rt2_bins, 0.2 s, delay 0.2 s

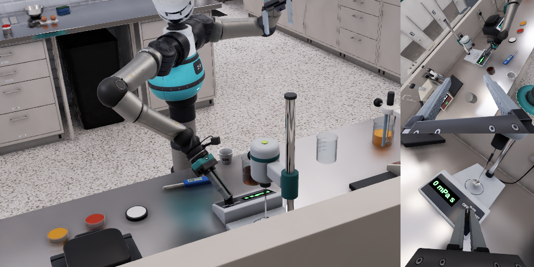R 328 -411 71, 69 -24 -68, -13 -97 21, 10. L 367 65 473, 27 -78 -56, -91 -2 -42, 80. Camera 829 -1704 980, -36 82 -45, 92 38 -7

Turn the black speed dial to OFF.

0 128 128 128 125 131 140 253 128 128 128 128 128 128 0
